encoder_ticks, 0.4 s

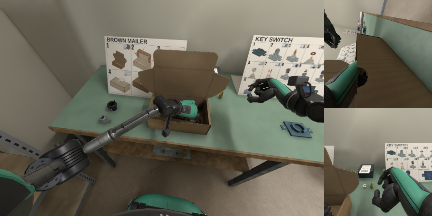R joints 5 38 7 120 44 -54 44, 538 -263 964, 38 55 -75, 92 -33 22, 7, tips 17 31 106, 18 63 108, 7 44 74, -10 40 65, -22 39 60. L joints 37 20 -52 94 37 -47 -53, 532 -48 808, 62 -1 -79, 0 100 -1, 14, tips 17 -24 107, 18 -63 107, 6 -44 67, -10 -42 60, -22 -40 54. Torso joints 260. Base. Head 9 43. Camera 127 12 1310, 64 11 -76, 15 -99 -2
2110,2481,2123,3411,2550,1436,2548,7,17,31,106,18,63,108,7,44,74,-10,40,65,-22,39,60,2473,2280,1453,3120,2473,1518,1447,14,17,-24,107,18,-63,107,6,-44,67,-10,-42,60,-22,-40,54,260,0,0,2048,2145,2543

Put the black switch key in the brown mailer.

2110,2481,2123,3411,2550,1436,2548,7,17,31,106,19,63,108,7,44,74,-10,40,66,-21,39,59,2473,2280,1453,3121,2473,1518,1447,17,17,-22,107,18,-65,108,6,-44,67,-10,-42,60,-21,-40,54,260,0,0,2048,2144,2543
